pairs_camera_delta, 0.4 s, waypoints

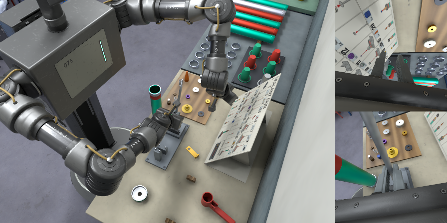R 37 9 1173, 34 -20 92, 89 39 -24, 9. L 277 -59 1203, 43 21 88, -64 -62 46, 25. Base. Camera 1109, -2 -58 -82

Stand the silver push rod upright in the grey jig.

R: position x=+3 y=+4 z=+4 rotation rx=+0.8 ry=+0.7 rz=-0.6 grip=-9 | L: position x=+0 y=+0 z=+0
